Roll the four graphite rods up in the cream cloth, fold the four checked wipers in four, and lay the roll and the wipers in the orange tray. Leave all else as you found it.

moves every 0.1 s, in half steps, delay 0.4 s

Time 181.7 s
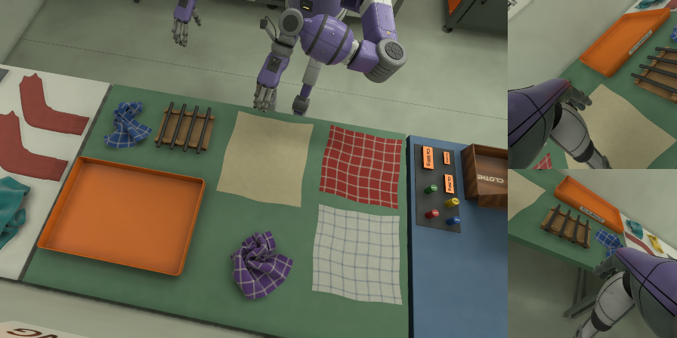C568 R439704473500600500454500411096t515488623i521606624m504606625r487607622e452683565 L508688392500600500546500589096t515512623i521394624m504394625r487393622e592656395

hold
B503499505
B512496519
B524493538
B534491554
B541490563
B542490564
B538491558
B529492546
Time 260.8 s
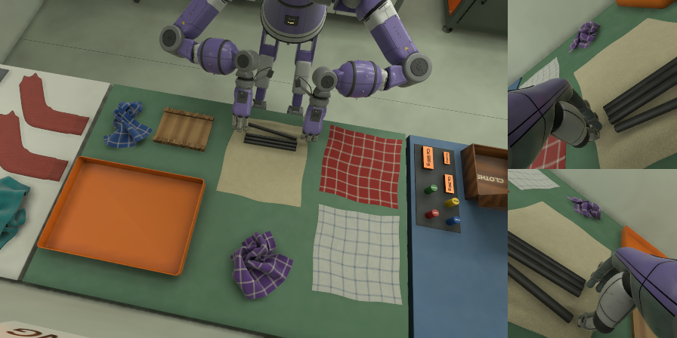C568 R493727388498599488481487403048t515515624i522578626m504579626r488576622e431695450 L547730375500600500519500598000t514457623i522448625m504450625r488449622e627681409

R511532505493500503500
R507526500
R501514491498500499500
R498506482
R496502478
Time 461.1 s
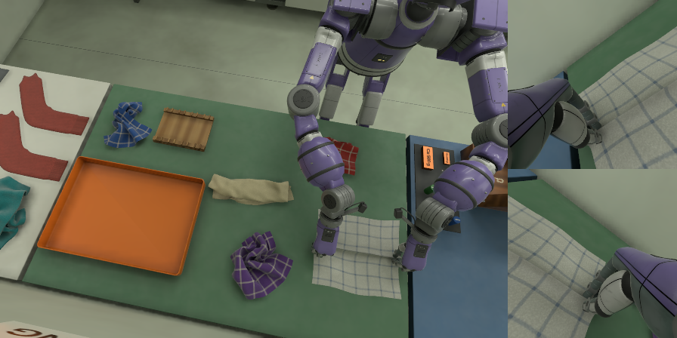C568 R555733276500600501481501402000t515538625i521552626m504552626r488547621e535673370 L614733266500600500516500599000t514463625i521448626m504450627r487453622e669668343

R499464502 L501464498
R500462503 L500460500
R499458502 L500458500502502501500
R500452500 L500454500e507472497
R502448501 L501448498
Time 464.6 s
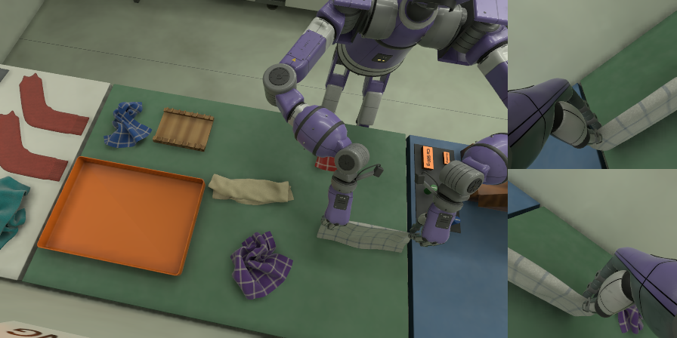C568 R559708294499600496481496402000t515538625i521552626m504552626r488547621e516664379 L617708283500600497519503598000t515463625i521448626m504450627r487453622e688654346

R506516533496500499500 L506518533496500502500
R507520532496500499500 L506520533497500500500
R505522531494500501500 L507522532496500499500e516506509
R505524531 L507522529494500501500
R507524529496498502500 L505524531494500501500
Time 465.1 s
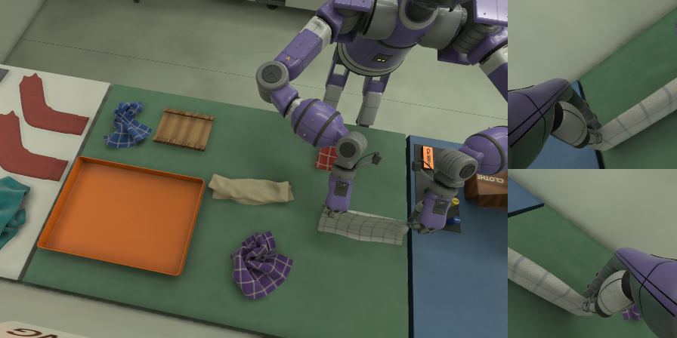C568 R560711303499600493481493402000t515538625i521552626m504552626r488547621e512667384 L619711291498600493519507598000t515463625i521448626m504450627r487453622e694657348

R507526529494500501500 L505528531
R507526529494500501500e492512514 L507526529494500501500
R505526528496500502500e492512514 L505526528
R505526528496500502500e491512516 L505526531494500501500
R507526529496500499500e494516515 L505526528
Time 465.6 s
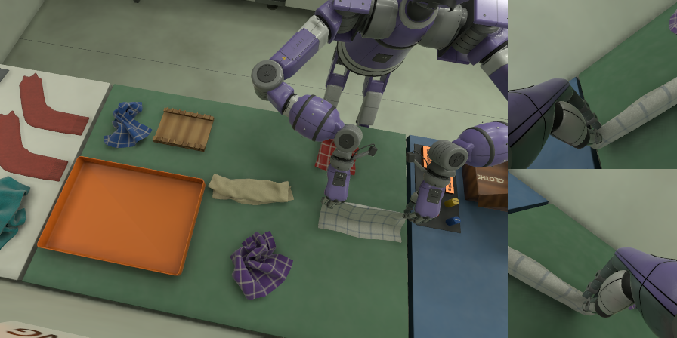C568 R562718311498599487481487403000t515538625i521552626m504552626r488547621e509671389 L620718300498599489519511598000t515463625i521448626m504450627r487453622e698660351

R507526529496500499500e493516517 L505526528494500501500
R505526528494500501500e494516515 L505526528
R503528527 L506526526496500502500
R505528528496500502500 L506528526494500501500
R506528526496500502500 L506528526
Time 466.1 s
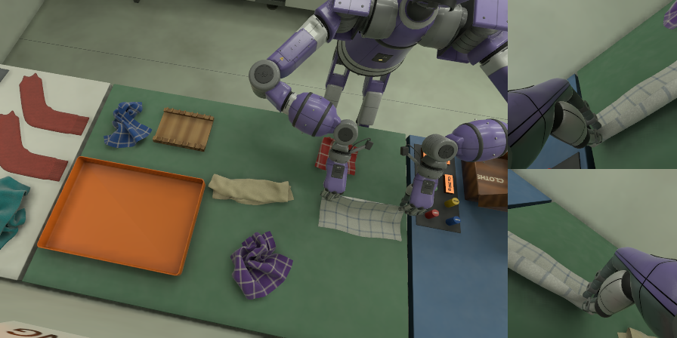C568 R564724318497599483481483403000t515538625i521552626m504552626r488547621e507674393 L622724307497599484519517597000t514463625i521448626m504450627r487453622e701665353

R506528526494500501500 L506530526496500499500
R504528522 L503528524494500501500
R503524519497500500500 L502524521
R502516514497500500500 L502516514
R501510508 L503508507
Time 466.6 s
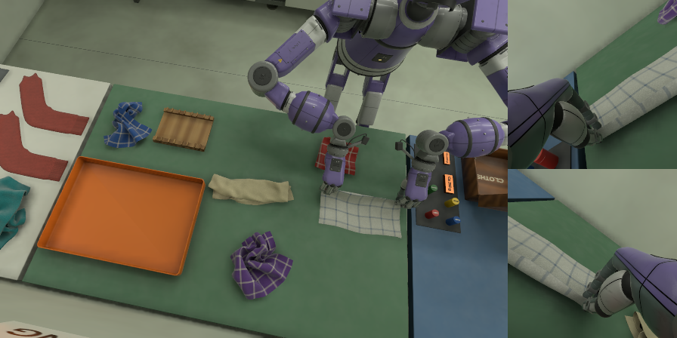C568 R565732325496598479481479404000t515538625i521552626m504552626r488547621e506679397 L623731314496598480519521596000t514463625i521448626m504450627r487453622e703670356

L500504503e498496499
Le500494497
hold
hold
hold
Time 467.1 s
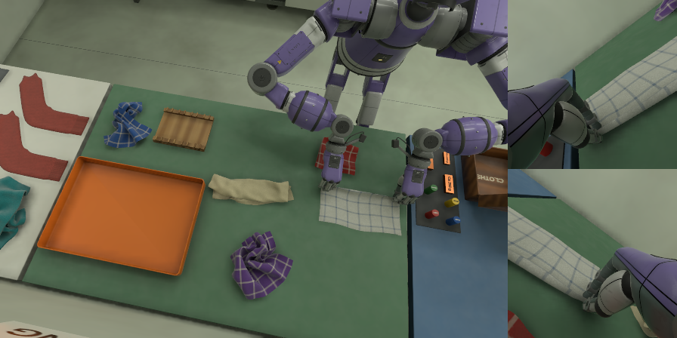C568 R565735328496597478481477404000t515538625i521552626m504552626r488547621e506681399 L623734316496598479518522596000t514463625i521448626m504450627r487453622e703672357

R500498503 L500498503
R499498504t501509497i499496498m500498498r499502501 L502498504t501490497i500504499m500502498r500498500
R501498506t500500498i500505500m500505499r499508500 L501498506t501499498i500496500m500494499r500490501
R501498506t500492499i500513500m500512499r500512500 L501498506t501507499i500489500m500487499r500486501
R501498506t500490500i500512500m500513500r500515500 L501498506t500509499i500487500m500486499r500485500
R501498506m500509500 L501498506t500509500i500490499r500490499
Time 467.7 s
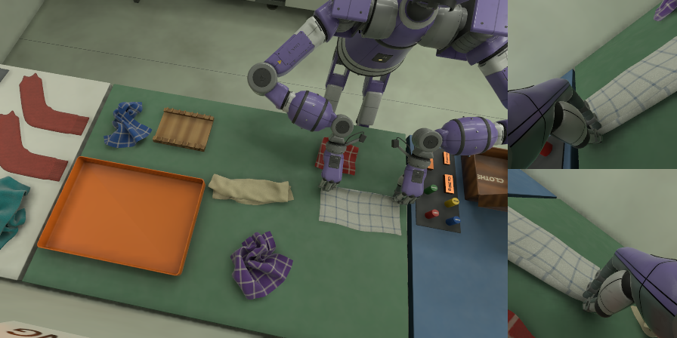C568 R565735328496597478481478404000t515538625i521552626m504552626r488547621e506681399 L623734317496598479519522596000t514463625i521448626m504450627r487453622e703672357

R501498506r500507500 L501498506t500504500
R501498506 L501498506
R501498506 L501498506
R503498507 L501498506
hold
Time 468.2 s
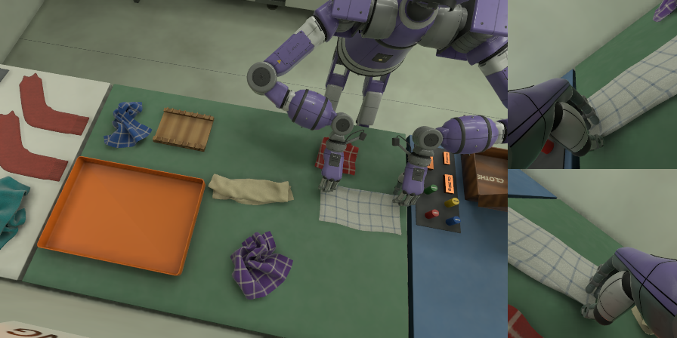C568 R566734329496597478481477404021t515529624i521565626m504565625r487564622e506681400 L624734318496598479519522596021t515471624i521435625m504435625r487435622e704672357

hold
hold
R500494500501498498500t500495500i500505500m500505501r500505500 L500494500500502500500t500506500i500494500m500494500r500493500
R500486500503496500500t500490500i500510500m500510501r500510500 L500484500503504500500t500512500i500489500m500488500r500489500
R500476497506494499500t500489500i500511500m500511500r500511500 L500476500506506499500r500489500
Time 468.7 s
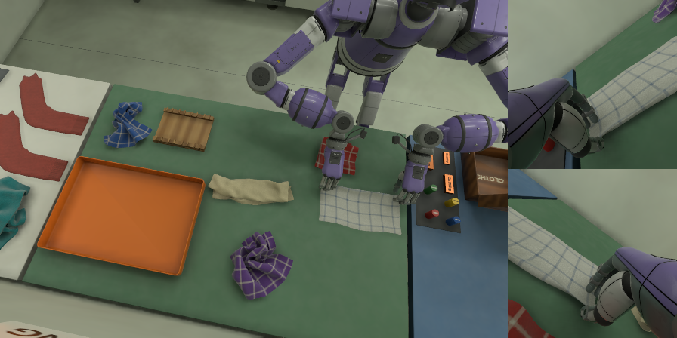C568 R566734331496597478481477404022t515528625i521565626m504566625r487566622e506682400 L624733319496598479518522596023t515472624i521434625m504435625r487434621e704672357

R498470496508490499500e489468495 L500472500508510499500
R499470494510486500500 L500472500510514497500
R501472496510482500500 L500472497510518497500
R501474488508478499500 L498474496508522499500
R501474481508474499500 L493476495508526499500e509466501
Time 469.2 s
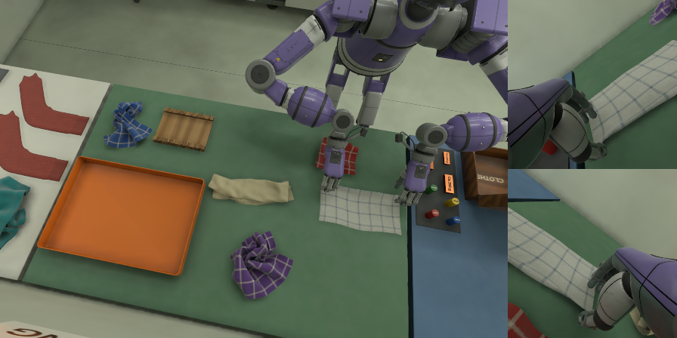C568 R566729330498598482487482403045t515517625i521577626m504577625r487578622e504678400 L624728320496598483524517595046t515483624i521423625m504423625r487422621e706669358

R503476475509470501500 L492476494508530496500
R506476470509466501500 L487476494508534496500
R507478466507464500500 L487478494507536497500
R509480462507462500500 L486480492507538497500
R510484465506462502500 L485484494505538496500
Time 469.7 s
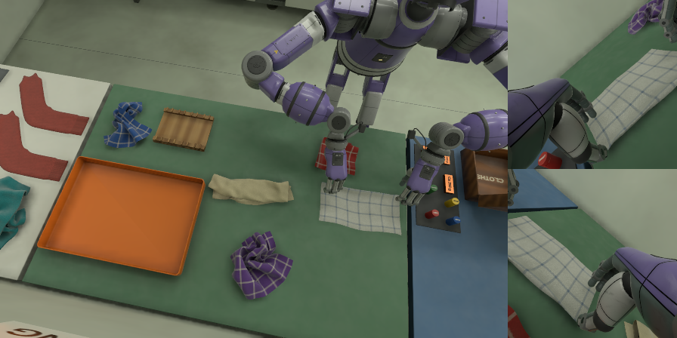C568 R566723327500599489506489401046t515517625i521577626m504578625r487578622e502670399 L623722319496599491543510590046t515484624i521423625m504423625r487422621e709660358

R510486465504462501500 L482486495505540496500
R510490468503464502500e513478475 L482490495504538498500
R513494468502464501500e518480471 L482494495502536497500e485478487
R513496468502464501500 L481496496502534497500e479482485
R516496467502466501500 L476496496501534498500e477484484
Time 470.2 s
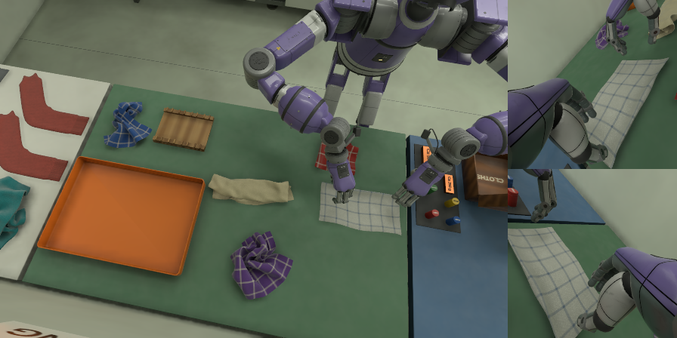C568 R569718317502600497542496409046t515517625i521577626m504578625r487578622e503664394 L618717318497600498573503568046t515484624i521423625m504423625r487422621e709654357

R518496467502466501500 L475498497501534498500
R520498468502466501500 L474498499501534498500
R520496468500464503500 L471496499501534498500
R523498470500464503500 L470498501501536498500
R524498473500466500500 L472498502500536500500
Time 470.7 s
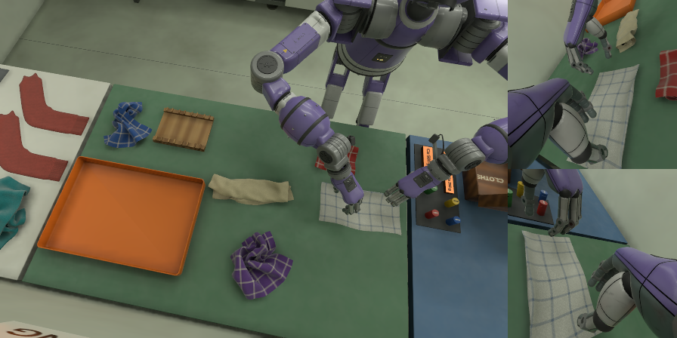C568 R573717309501600499568499427046t515517625i521577626m504578625r487578622e509661386 L613716317499600500591501542046t515484624i521423625m504423625r487422621e703650353

R526500474500466500500 L472500502500536500500
R526506477499464502500 L469504503500534500500
R527512479499466502500 L468512504500534500500
R530518482500466500500 L468518504500534500500
R531522483500466500500 L468524504500534500500e459518486
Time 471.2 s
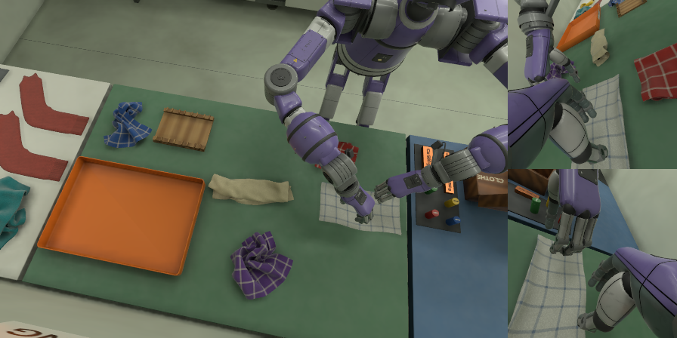C568 R579716302500600500587500451046t515517625i521577626m504578625r487578622e520664376 L605716317500600500599500512046t515484624i521423625m504423625r487422621e696652349

R526522487500472500500 L475524504500528500500e462516488
R519516491499480502500 L481518503500520500500
R511510495499490502500 L489510502500510500500
hold
R500500500500500500500
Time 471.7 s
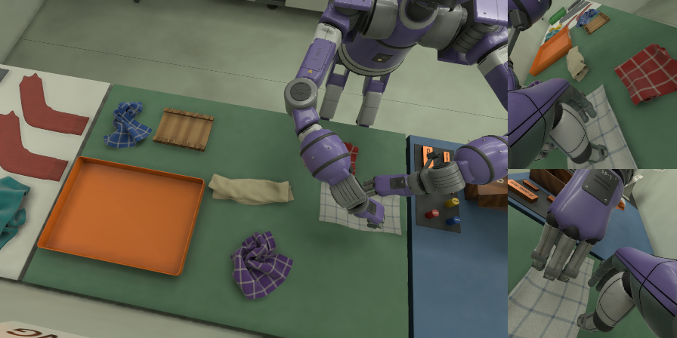C568 R586721298501600500597499476046t515517625i521577626m504578625r487578622e535667368 L598721318500600501599500486046t515484624i521423625m504423625r487422621e685657345

hold
R500500500t500499500i500501500m500501500r500501500 L500500500t500501500i500499500m500499500r500499500
R503506500500498500500 L497506500
R509514501500496500500 L494514501499496502500
R512524504500494500500 L492524501499494502500
R515528503500492500500 L490528503498494499500
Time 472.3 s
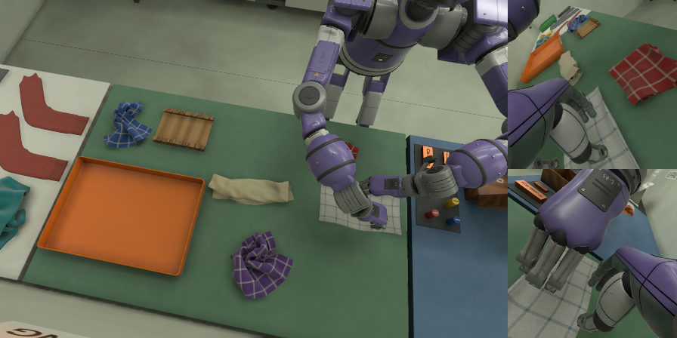C568 R587722297500600500598500481047t515516625i521578626m504578625r487578622e538667367 L597722318500600501598500481047t515484624i521423625m504422625r487421621e683659345

R513528502 L490528503498496499500
R509526501500496500500 L494526501499496502500
R504526501 L497526500
R503524500 L500524500500500500500
R501520498 L498522499
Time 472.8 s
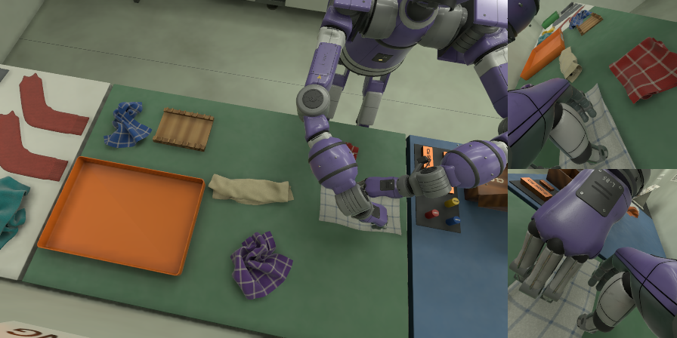C568 R590727298500600500599500486047t515516625i521578626m504578625r487579622e542670366 L594727319500600500599500485048t515485624i521422625m504422625r487421621e682661344

R502518501 L498518499
R502516501 L500514500
R500512500 L500510500
hold
hold
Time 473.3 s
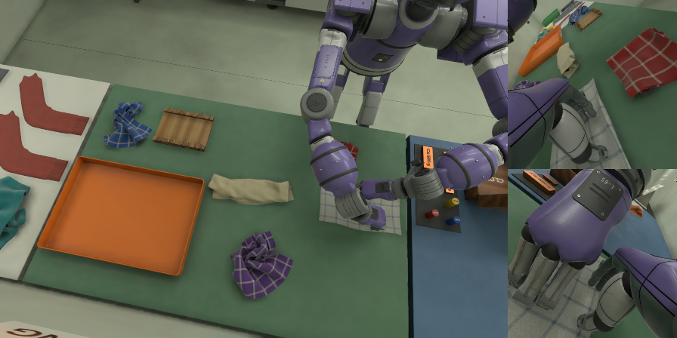C568 R591733298500600500599500486047t515516625i521578626m504578625r487579622e545673366 L594733319500600500599500486048t515485624i521422625m504422625r487421621e681665345

R500500500
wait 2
R500502500 L500504500
R500506500 L500506500
R500508500 L500508500
R500506500 L500506500
R500506500 L500508500
